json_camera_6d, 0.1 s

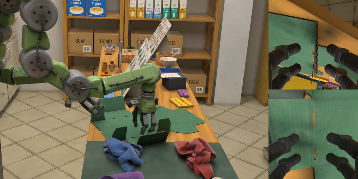R 37 160 1701, -11 89 45, -44 -45 78, 42, tips 18 -29 147, 18 29 147, -18 29 147, -18 -29 146. L -171 98 1851, 62 68 38, -45 -9 89, 39, tips 18 28 146, 18 -27 147, -18 -28 146, -18 27 147. Base. Camera 1592, 3 -94 -33
{"right": {"position": [0.037, 0.160, 1.701], "rotation": [-0.891, 0.116, -0.438, -0.441, -0.450, 0.777], "gripper": 0.042, "thumb": [0.018, -0.029, 0.147], "index": [0.018, 0.029, 0.147], "middle": [-0.018, 0.029, 0.147], "ring": [-0.018, -0.029, 0.146]}, "left": {"position": [-0.171, 0.098, 1.851], "rotation": [-0.642, 0.724, -0.252, -0.445, -0.085, 0.891], "gripper": 0.039, "thumb": [0.018, 0.028, 0.146], "index": [0.018, -0.027, 0.147], "middle": [-0.018, -0.028, 0.146], "ring": [-0.018, 0.027, 0.147]}, "base": [0.000, 0.000, 0.000]}

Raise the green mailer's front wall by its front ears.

{"right": {"position": [0.037, 0.161, 1.701], "rotation": [-0.892, 0.117, -0.438, -0.440, -0.450, 0.777], "gripper": 0.042, "thumb": [0.018, -0.029, 0.146], "index": [0.018, 0.029, 0.146], "middle": [-0.018, 0.030, 0.146], "ring": [-0.018, -0.029, 0.146]}, "left": {"position": [-0.171, 0.099, 1.851], "rotation": [-0.643, 0.724, -0.252, -0.446, -0.085, 0.891], "gripper": 0.037, "thumb": [0.018, 0.025, 0.146], "index": [0.018, -0.025, 0.147], "middle": [-0.018, -0.025, 0.146], "ring": [-0.018, 0.025, 0.147]}, "base": [0.000, 0.000, 0.000]}
